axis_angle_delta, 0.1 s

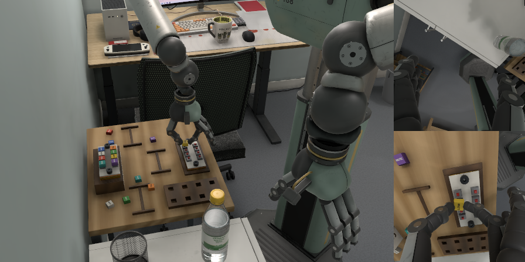R 335 -213 878, 0 0 -100, -84 55 0, 13, tips 0 -17 145, 23 84 142, 0 14 147, -23 82 143. L 484 308 1095, 0 0 -100, 0 -100 0, 126, tips 0 76 145, 23 -74 147, 0 -74 147, -23 -74 147. Camera 935 525 1629, -53 -60 -60, -76 65 1

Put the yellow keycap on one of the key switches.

right position: -1.5 3.5 0.2; rotation: 0.00 0.01 1.00 12.5; gripper: 0.0; thumb: 0.0 0.5 -0.2; index: 0.0 -0.1 0.0; middle: 0.0 -0.8 -0.3; ring: 0.0 0.0 0.0
left position: 0.0 0.1 0.0; rotation: -0.93 0.36 0.05 0.1
